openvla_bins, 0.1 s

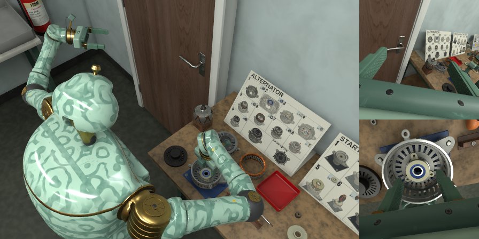R 116 205 1306, 4 60 80, 65 59 -48, 59. L -336 -357 1383, 99 5 11, 4 72 -69, 110. Base. Camera 1283, -3 -60 -80

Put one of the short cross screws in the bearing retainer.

132 124 116 127 128 128 124 128 128 128 128 128 128 255 128 128 128
